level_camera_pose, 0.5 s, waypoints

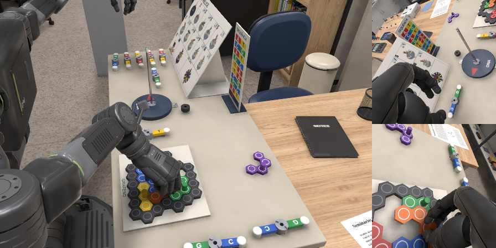R -52 601 485, -4 100 6, 95 5 -31, 7, tips 15 33 125, 24 55 126, 6 56 126, -10 41 64, -22 40 57. L -222 362 1066, 0 100 0, -87 0 49, 27, tips 15 -26 124, 24 -68 125, 6 -68 125, -10 -40 66, -22 -39 59. Base. Camera 647, 0 64 77, 100 0 0
R487650371496600506595505469007t500500500i500500500m500500500r500500500l500500500 L444591516500600500413500549027t500500500i500500500m500500500r500500500l500500500 B500500500

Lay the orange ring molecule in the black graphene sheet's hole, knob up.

R487653371496600506595505469000t501504499i499498499m500499500r500500499l501500499 L444591517500600500413500549027t500501500m500499500
